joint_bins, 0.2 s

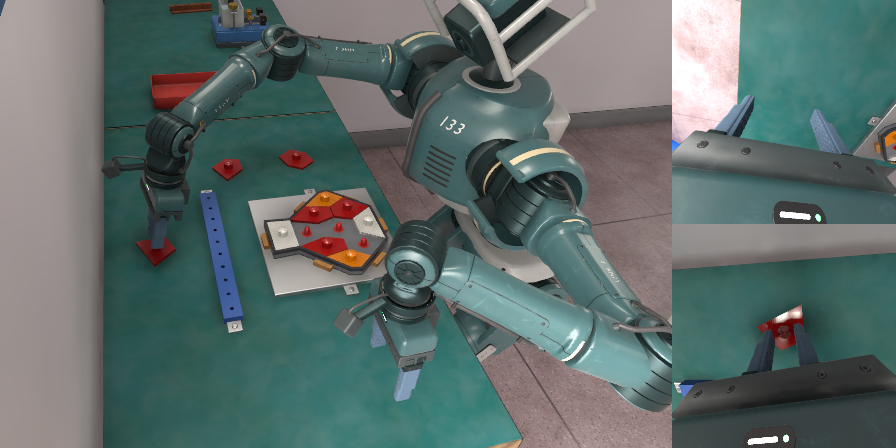R joints 102 4 -113 53 -75 69 -144, 626 -25 38, 22 4 -97, 18 -98 0, 28. L joints 107 87 -89 121 -80 105 36, 329 387 110, 0 0 -100, 2 -100 0, 80. Torso joints 253. Base. Camera 588 813 762, -26 -72 -64, -96 28 8

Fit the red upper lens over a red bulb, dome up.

125 129 127 131 126 124 130 66 128 128 128 128 128 128 128 184 128 128 128 128
